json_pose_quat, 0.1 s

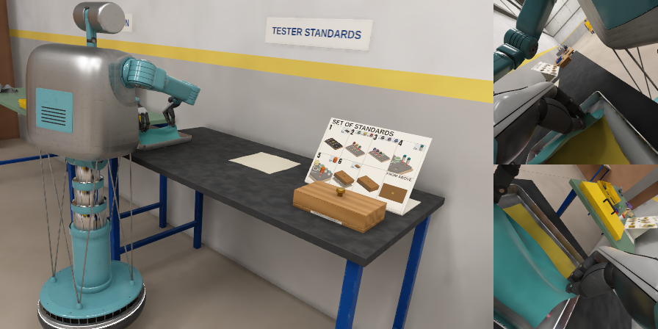R 582 -46 85, 6 -22 -97, 25 95 -20, 0, tips 15 39 125, 21 52 126, 4 54 126. L 387 4 86, -5 -20 -98, 25 95 -20, 0, tips 15 -38 125, 22 -52 126, 4 -53 127. Base. Camera -1222 -1170 548, 89 33 -30, 37 -93 8
{"right": {"position": [0.582, -0.046, 0.085], "rotation": [0.043, 0.121, 0.986, -0.108], "gripper": 0.000, "thumb": [0.015, 0.039, 0.125], "index": [0.021, 0.052, 0.126], "middle": [0.004, 0.054, 0.126]}, "left": {"position": [0.387, 0.004, 0.086], "rotation": [0.014, -0.127, -0.987, 0.101], "gripper": 0.000, "thumb": [0.015, -0.038, 0.125], "index": [0.022, -0.052, 0.126], "middle": [0.004, -0.053, 0.127]}, "base": [0.000, 0.000, 0.000]}

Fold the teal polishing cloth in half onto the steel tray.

{"right": {"position": [0.586, -0.033, 0.074], "rotation": [0.044, 0.121, 0.986, -0.107], "thumb": [0.018, 0.069, 0.112], "index": [0.019, 0.031, 0.116], "middle": [0.005, 0.043, 0.120]}, "left": {"position": [0.391, 0.017, 0.076], "rotation": [0.014, -0.127, -0.987, 0.100], "thumb": [0.018, -0.069, 0.111], "index": [0.020, -0.033, 0.117], "middle": [0.005, -0.042, 0.121]}}
